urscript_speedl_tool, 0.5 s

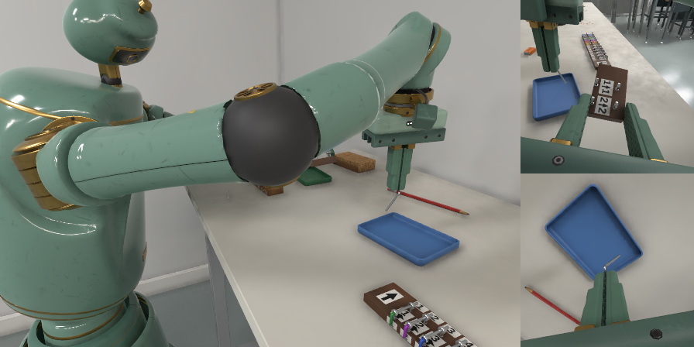R 219 195 496, 3 100 9, -100 3 -9, 1. L 107 177 602, 10 33 -94, -99 17 -4, 39. Camera 295, -1 33 95, 100 4 0

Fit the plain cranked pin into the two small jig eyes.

speedl(in_tool([0.041, -0.008, 0.082, -0.08, 0.15, -0.01]), a=5) # right
rq_move(255) # right
speedl(in_tool([0.000, 0.000, 0.000, 0.00, 0.00, 0.00]), a=5) # left
rq_move(188) # left
